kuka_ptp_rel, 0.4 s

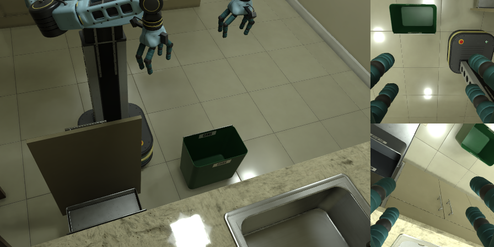R joints 102 0 -75 73 -86 102 132, 457 80 1208, 7 7 -99, -53 85 3, 74, tips 19 -44 131, 19 46 131, -19 46 131, -19 -46 131. L joints 15 111 2 109 -63 98 -71, 366 419 1214, 1 -2 -100, 0 -100 2, 74, tips 19 44 131, 19 -46 131, -19 -46 131, -19 46 131. Torso joints 782. Camera 1210 -190 1911, -54 31 -79, 36 93 12

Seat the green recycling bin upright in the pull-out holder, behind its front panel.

R: PTP_REL {A1 -1.50, A2 -0.83, A3 0.23, A4 9.81, A5 -2.67, A6 -5.46, A7 -20.71}
R: GRIP(46.2)
R: SET_thumb({thumb_x 0.0, thumb_y 8.6, thumb_z -0.1})
R: SET_index({index_x 0.0, index_y -11.5, index_z -0.1})
R: SET_middle({middle_x 0.0, middle_y -11.5, middle_z -0.1})
R: SET_ring({ring_x 0.0, ring_y 11.5, ring_z -0.1})
L: PTP_REL {A1 4.83, A2 -2.14, A3 -4.16, A4 3.65, A5 -0.61, A6 -0.83, A7 2.38}
L: GRIP(46.9)
L: SET_thumb({thumb_x 0.0, thumb_y -8.0, thumb_z 0.1})
L: SET_index({index_x 0.0, index_y 11.7, index_z 0.1})
L: SET_middle({middle_x 0.0, middle_y 11.7, middle_z 0.1})
L: SET_ring({ring_x 0.0, ring_y -11.7, ring_z 0.1})
